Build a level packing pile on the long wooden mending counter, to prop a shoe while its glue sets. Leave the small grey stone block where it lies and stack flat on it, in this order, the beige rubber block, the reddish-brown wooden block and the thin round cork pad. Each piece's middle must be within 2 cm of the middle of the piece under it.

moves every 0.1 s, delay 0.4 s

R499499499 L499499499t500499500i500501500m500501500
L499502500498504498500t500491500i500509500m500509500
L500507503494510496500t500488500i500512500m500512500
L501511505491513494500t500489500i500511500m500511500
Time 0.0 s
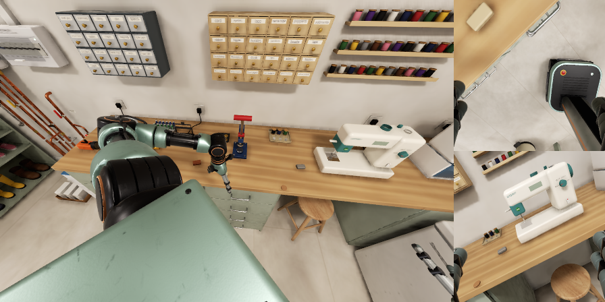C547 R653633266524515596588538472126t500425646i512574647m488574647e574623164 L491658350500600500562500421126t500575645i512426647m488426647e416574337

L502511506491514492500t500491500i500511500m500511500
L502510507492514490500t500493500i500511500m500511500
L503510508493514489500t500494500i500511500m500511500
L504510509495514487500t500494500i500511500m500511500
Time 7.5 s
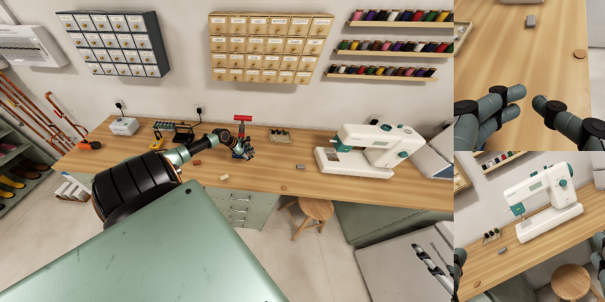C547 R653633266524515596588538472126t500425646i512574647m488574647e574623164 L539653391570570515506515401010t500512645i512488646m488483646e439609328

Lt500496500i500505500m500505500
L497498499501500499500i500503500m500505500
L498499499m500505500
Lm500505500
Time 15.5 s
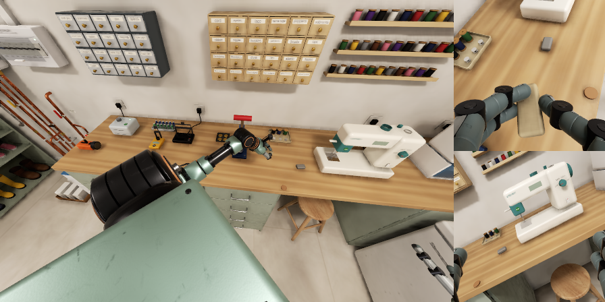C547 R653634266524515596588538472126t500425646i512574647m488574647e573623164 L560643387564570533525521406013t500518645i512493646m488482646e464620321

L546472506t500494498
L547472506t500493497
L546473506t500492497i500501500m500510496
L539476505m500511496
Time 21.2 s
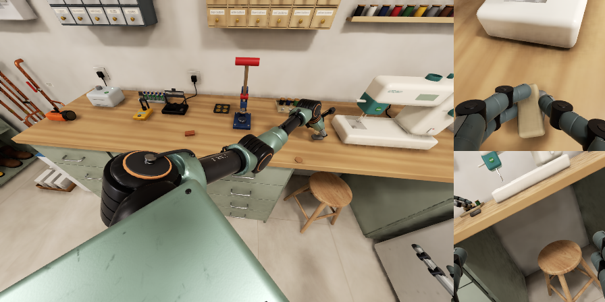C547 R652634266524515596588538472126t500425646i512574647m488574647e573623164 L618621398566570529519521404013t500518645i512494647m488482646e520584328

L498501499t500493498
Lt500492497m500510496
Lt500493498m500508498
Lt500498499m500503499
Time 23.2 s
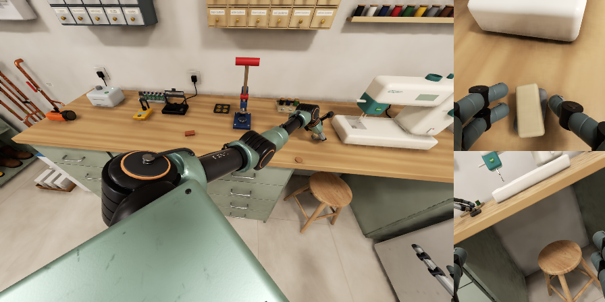C547 R653634266524515596588538472126t500425646i512574647m488574647e573623164 L619625399566570528519521404039t500528645i512472647m488472646e521583328

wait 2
R499498500 L497497499
R499493500e501495502 L497493499e500494501
R499487500e501489502 L498488499e501486501
R499481499e501482502 L498481499e501479501
R498477499e501479501 L498476498e501476501
R498472499e501477501 L498472499e501475501
R499472500e502478501 L498473499e501475501
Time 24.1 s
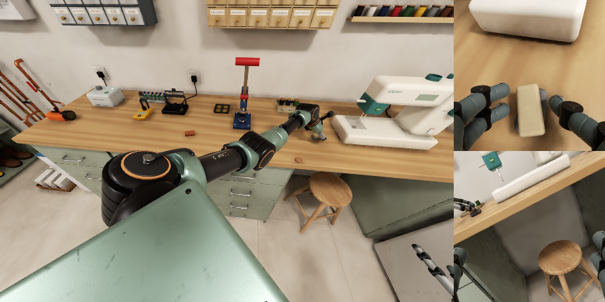C547 R652633266524515596588538472126t500425646i512574647m488574647e573622164 L618625399566570528519521404039t500529645i512472647m488472646e520583328

R499476500e502479502 L498476499e501476501
R499478500e501479502 L498477499e501476501
R499478500e501479502 L498477499e501475501
R499479499e501479503 L498479499e501475501
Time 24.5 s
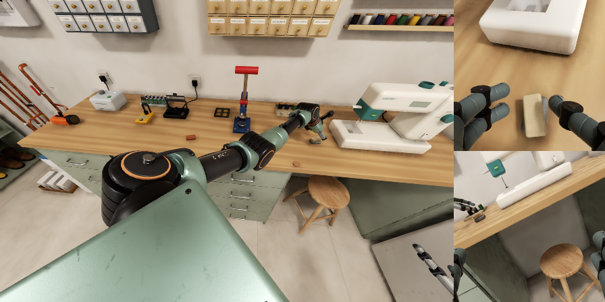C547 R652632266524515596588538472126t500425646i512574647m488574647e573621163 L619623399566570529519521404039t500529645i512472647m488472646e520583328

R499477499e501478502 L498478499e501475501
R499477499e501478502 L498477499e501475501
R499477500e501479503 L498477499e501475501
R499478500e501479503 L498477499e501475501
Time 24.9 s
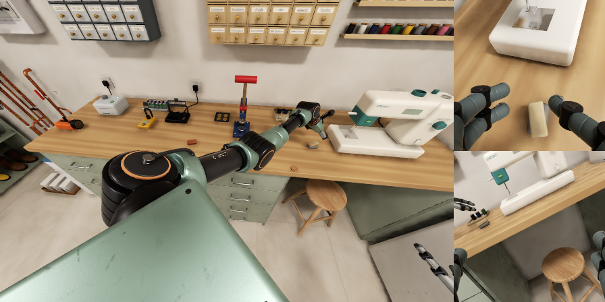C547 R652632266524515596588538472126t500425646i512574647m488574647e573621163 L618623399566570528519521404039t500529645i512472647m488472646e520582328

R499477500e501479502 L498477499e501476501
R499478500e501479502 L498478499e501475501
R499477499e501479502 L498478499e501475501
R498478499e500479502 L498478499e501475501
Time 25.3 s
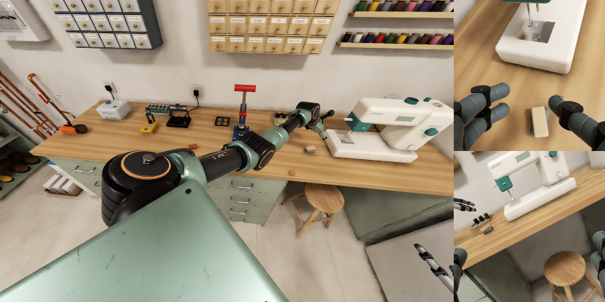C547 R652632266524515596588538472126t500425646i512574647m488574647e573621163 L618623399566570528519521404039t500529645i512472647m488472646e520583328

R498479499e500479503 L498478499e501476501
R499482500e500479504 L498481499e501475501
R499487500e500483505 L498487498e501478501
R499493500
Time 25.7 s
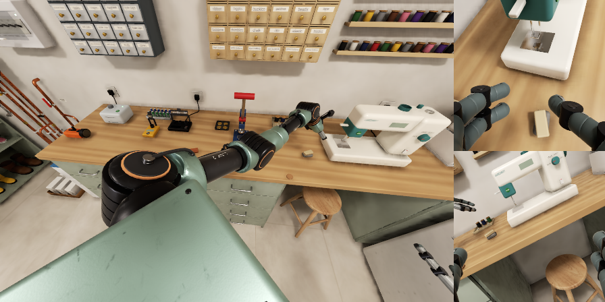C547 R652632266524515596588538472126t500425646i512574647m488574647e573621163 L618623399566570528519521404039t500529645i512472647m488472646e520583328

hold
L498499499
hold
hold
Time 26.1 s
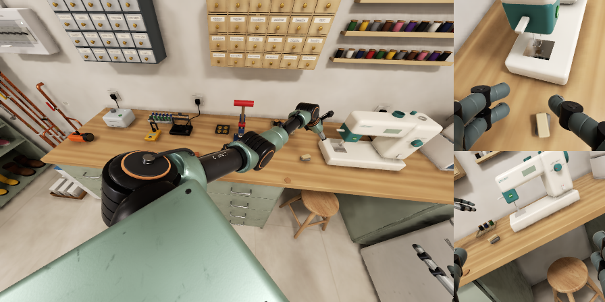C547 R652634266524515596588538472126t500425646i512574647m488574647e573623164 L618625399566570528519521404039t500529645i512472647m488472646e520584328

L485501498t500503500i500497500m500498500
L471505497t500505500i500496500m500496500
L456510496499500500500
L449510495
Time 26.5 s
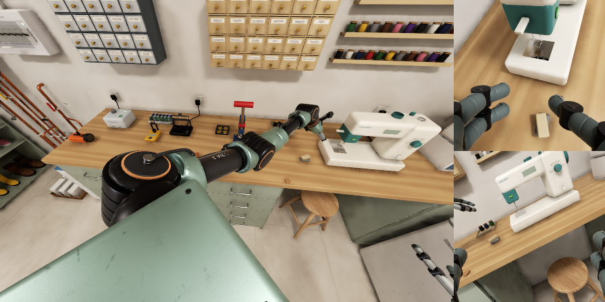C547 R652634266524515596588538472126t500425646i512574647m488574647e573623164 L618625398566570528519521404039t500529645i512472647m488472646e520584328

L443513494t500501500
L444513493499501500500
L444514494
L446514496499501501500
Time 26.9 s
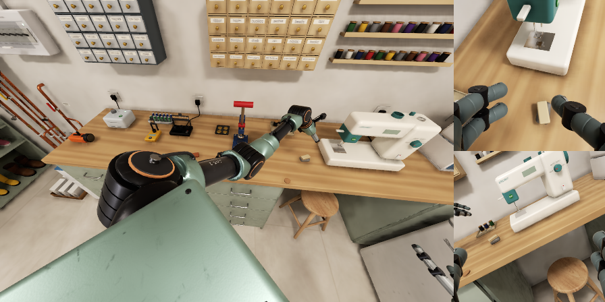C547 R652634266524515596588538472126t500425646i512574647m488574647e573623164 L606628397566570528519521404047t500533645i512469647m488469646e507602326

L444517498
L446518499
L446519501500502500500
L446520503499502501500
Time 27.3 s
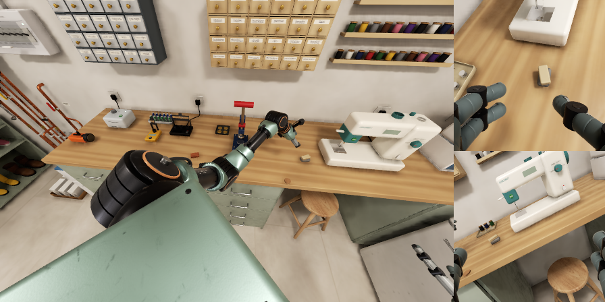C547 R653634266524515596588538472126t500425646i512574647m488574647e573623164 L583634395566570527518520404048t500533645i512468647m488468646e486614326

L446522505499502501500
L448523506
L450523507500502500500
L451524508
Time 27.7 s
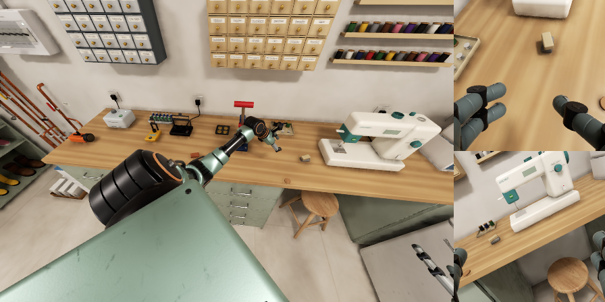C547 R653634266524515596588538472126t500425646i512574647m488574647e573623164 L561642395565571526517520403048t500533645i512468647m488468646e462616327

L451525510499502500500
L450525510499502501500
L449522510500503501500
L447519509
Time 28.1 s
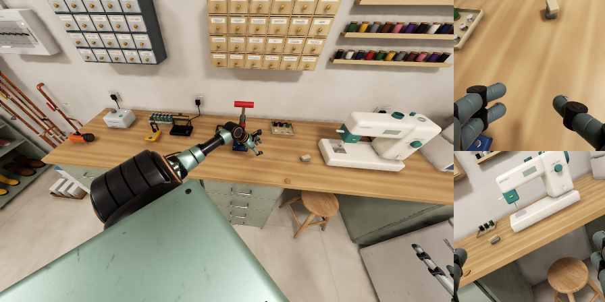C547 R653633266524515596588538472126t500425646i512574647m488574647e574623164 L540652398565572524514520403048t500533645i512468647m488468646e441609329

L447515508500502500500
L445513507499503500500
L445508507499503500500
L444504505500503500500
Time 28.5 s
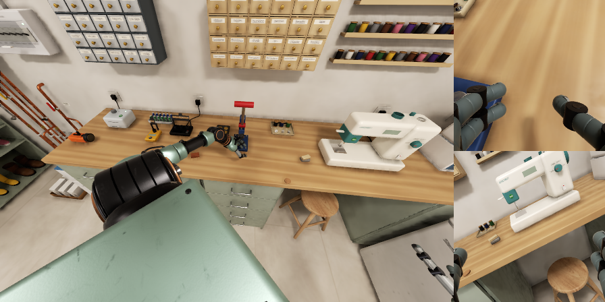C547 R653634266524515596588538472126t500425646i512574647m488574647e574623164 L519662402565573521511519402048t500533645i512468647m488468646e429601330

L443500504500503500500
L444496503500503500500
L444492502
L445490501500502500500
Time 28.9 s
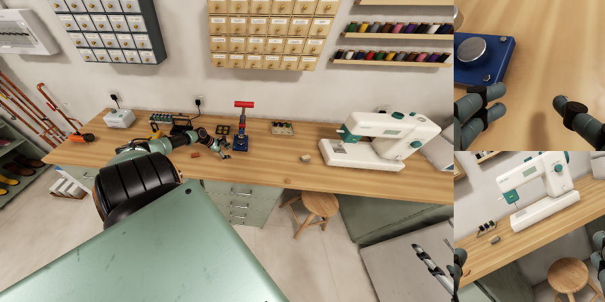C547 R653633266524515596588538472126t500425646i512574647m488574647e574623164 L496667406566573518507518402048t500533645i512468647m488468646e420590332

L445489501500503500500
L446490501500503500500
L455496501
L466502500500501500500
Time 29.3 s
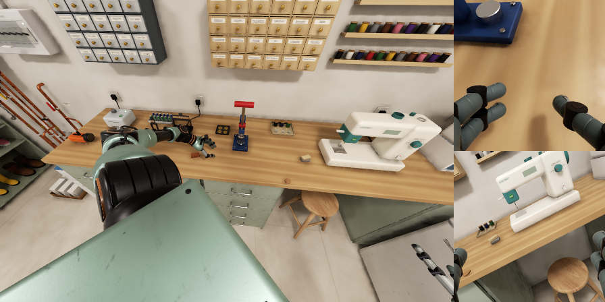C547 R653633266524515596588538472126t500425646i512574647m488574647e574623164 L473666407566573516504518402048t500533645i512468647m488468646e415577334

L482504499
L493501499
hold
hold
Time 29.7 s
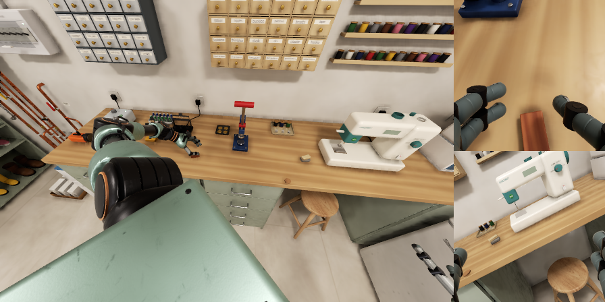C547 R653633266524515596588538472126t500425646i512574647m488574647e574623164 L452664408567573514501518402048t500533645i512468647m488468646e414577334

L500499498
hold
L500499498
L501499498
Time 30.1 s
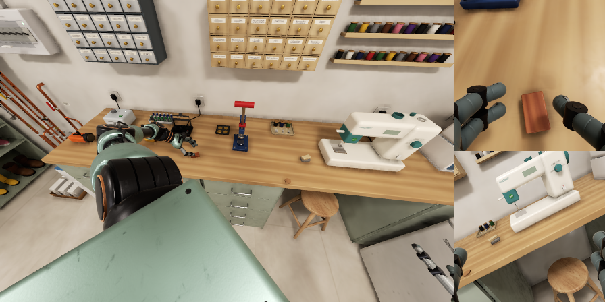C547 R653634266524515596588538472126t500425646i512574647m488574647e574623164 L449665408567573514500518402048t500533645i512468647m488468646e415578333

hold
hold
hold
L500507498
L500515497500499500500
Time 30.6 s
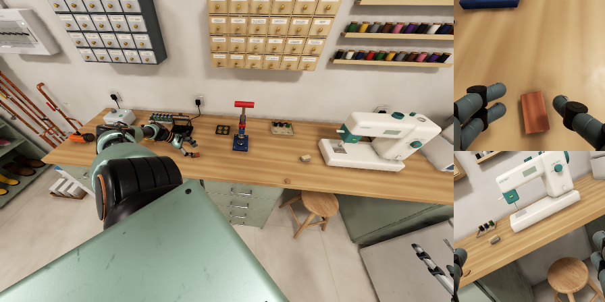C547 R653633266524515596588538472126t500425646i512574647m488574647e574623164 L449665408567573514500518402048t500533645i512468647m488468646e415578333

L501519497
L500518498
L500514499
L501510499
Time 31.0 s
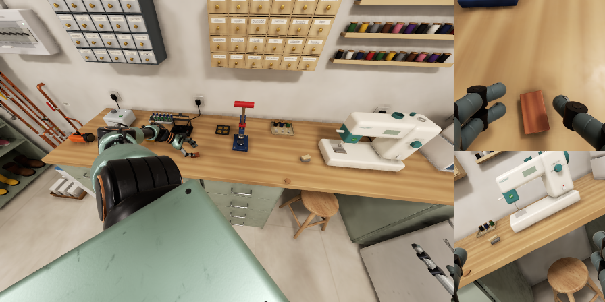C547 R653633266524515596588538472126t500425646i512574647m488574647e574623164 L449668408567573514501518402048t500533645i512468647m488468646e416583333

hold
hold
hold
L499501499
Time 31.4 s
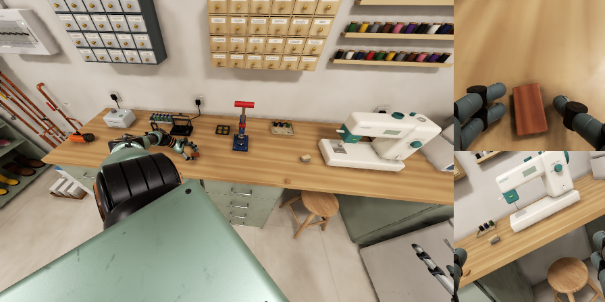C547 R653634266524515596588538472126t500425646i512574647m488574647e574623164 L449674408567573514501518402047t500533645i512468647m488468646e421590332

Lt500497501i500504500m500504500
Lt500496501i500505500
Li500505500m500504500
Lt500495500i500505500m500504500
Lt500495500i500505500m500504500
Lt500494500i500505500m500504500
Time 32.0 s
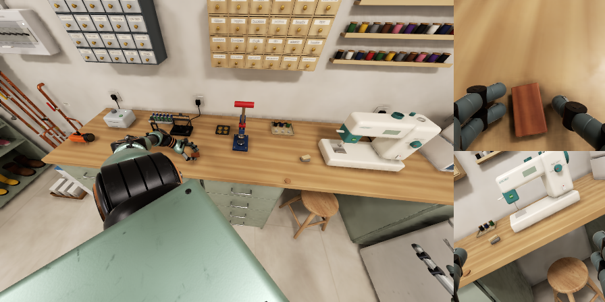C547 R653634266524515596588538472126t500425646i512574647m488574647e574623165 L449675408567573514501517402045t500531645i512469647m488469646e421591333

L500501500t500495500i500505500m500504500
Lt500495500i500505500m500504500
Lt500495500i500505500m500504500
Lt500495500i500505500m500504500
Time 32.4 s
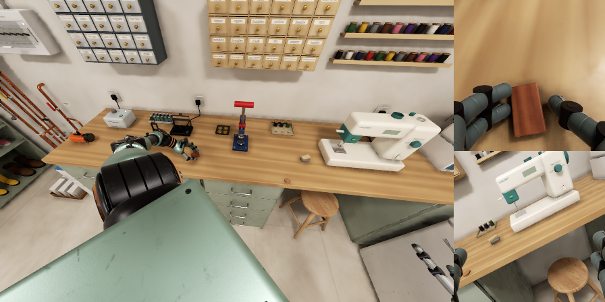C547 R653634266524515596588538472126t500425646i512574647m488574647e574623165 L449675408567573514501517402035t500527646i512475647m488474646e421591333

Lt500500499i500505500m500499500
Lt500501500i500505500
Li500505500
Li500505500
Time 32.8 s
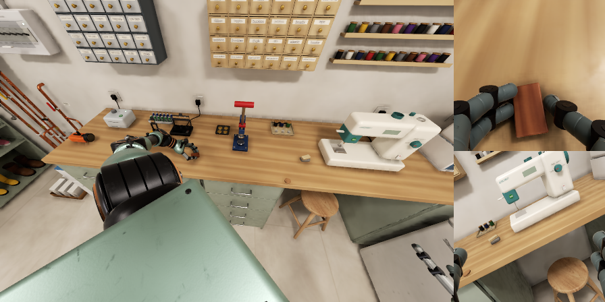C547 R653634266524515596588538472126t500425646i512574647m488574647e574623165 L450675408567573514501518402026t500522646i512481647m488477646e421591332

Li500505500
Li500505500
Li500505500
Li500506500
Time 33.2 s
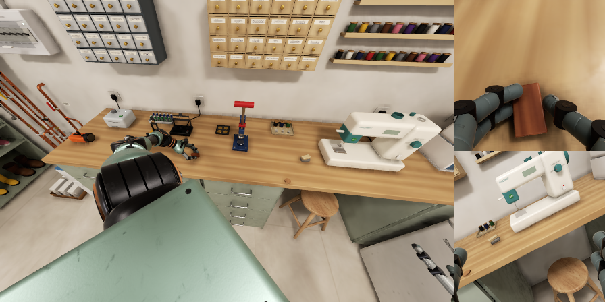C547 R653634266524515596588538472126t500425646i512574647m488574647e574623165 L450675408567573514501518402024t500522645i512487647m488476647e421591332

Lt500499500i500501500
Lt500495498i500503498m500503499
L499501498t500491497i500506497m500506499
Lt500489496i500508496m500507498
L499498499
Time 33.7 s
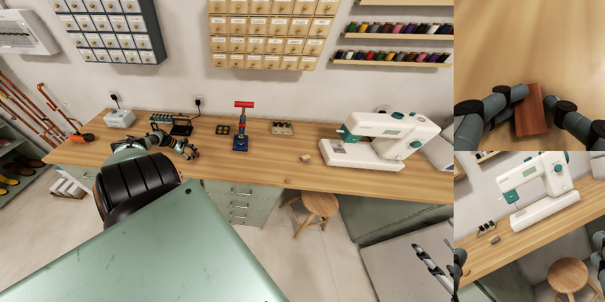C547 R653634266524515596588538472126t500425646i512574647m488574647e574623165 L450675408567573514501518402022t500523646i512491647m488476646e421591332

L498489499t500491497i500505498m500507498
L501479500t500493498i500500501
L512471499t500497499i500499500m500508498
L528469497
L543479496500499500500
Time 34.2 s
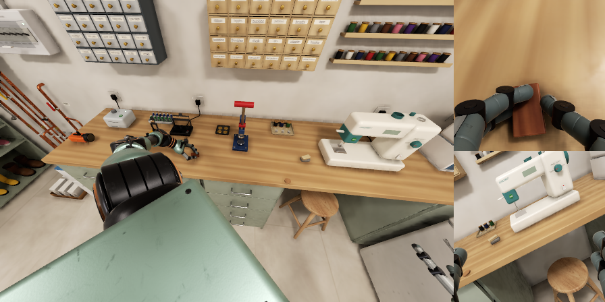C547 R653634266524515596588538472126t500425646i512574647m488574647e574623164 L449674408567573514501518402015t500519644i512497644m488476646e420589332

L553490496t500497500i500499501m500506499
L556498497t500498500i500498501m500505499
L557500497
L555499496
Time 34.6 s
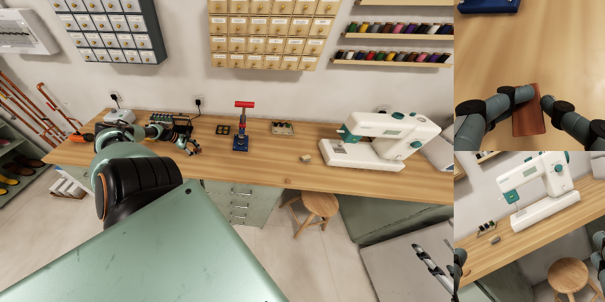C547 R653633266524515596588537472126t500425646i512574647m488574647e574623164 L460663408566574515502518402016t500520645i512497644m488476646e415573335

L556496495
L555492494500499500500t500496499i500501500
L555489492500498500500t500497499i500500501
L554486490
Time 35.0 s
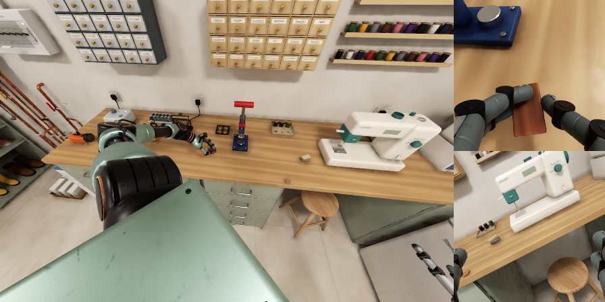C547 R653633266524515596588538472126t500425646i512574647m488574647e574623164 L483664406566573515502518402017t500520645i512495645m488476646e417581334

L552484489501499500500
L550480488501498500500i500501500
L548478486
L549475485500498500500
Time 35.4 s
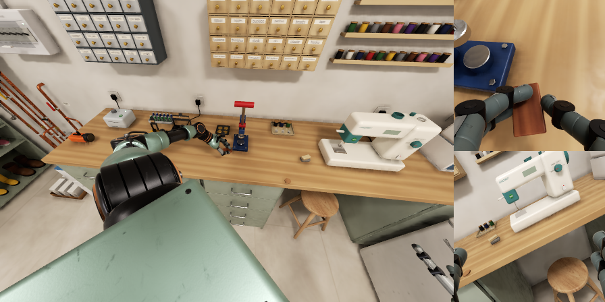C547 R653634266524515596588538472126t500425646i512574647m488574647e574623164 L506660404566573516504518402017t500520645i512495646m488476646e423592333

L548474486500498500500
L548473487500498500500
L549474489500498500500
L550474491500498500500
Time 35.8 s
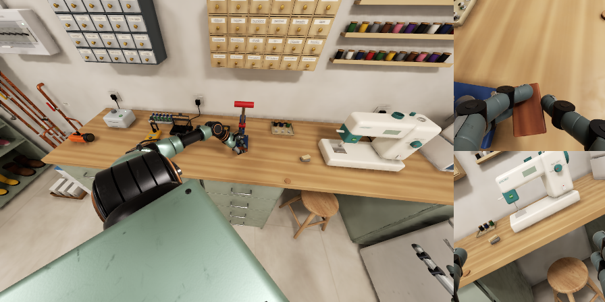C547 R653633266524515596588538472126t500425646i512574647m488574647e574623164 L527651399566573518506518402017t500520645i512495646m488476646e433601332

L550475493500498499500
L550475495500497499500
L551475497500497500500
L550475499
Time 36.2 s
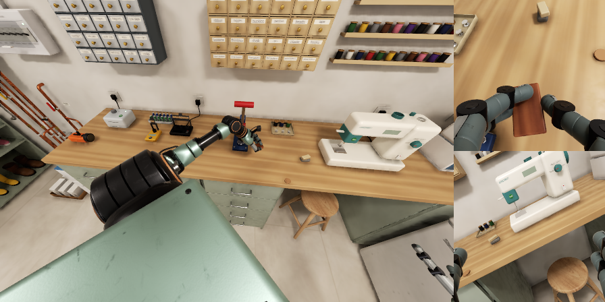C547 R653634266524515596588538472126t500425646i512574647m488574647e574623164 L548641395565573519509518402017t500520645i512496646m488476646e451610331

L550476501501498500500
L550476504501497500500
L551477505500497500500t500496499m500506499
L549478505500498500500t500495498i500501499
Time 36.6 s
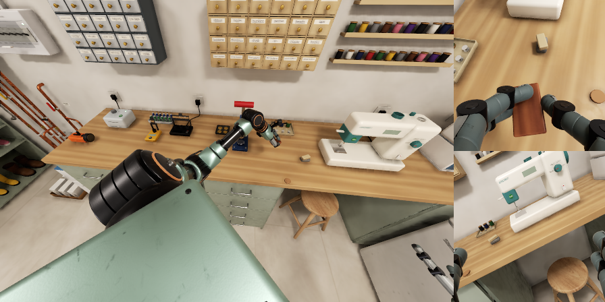C547 R653634266524515596588538472126t500425646i512574647m488574647e573623164 L569631394565573521512518402017t500520645i512496646m488476646e476613330

L548478505500498500500t500494498i500502499m500507498
L543481505501498500500t500493498i500503499m500508498
L533486504t500493498i500503499m500509498
L518492502t500492498i500503499m500510498
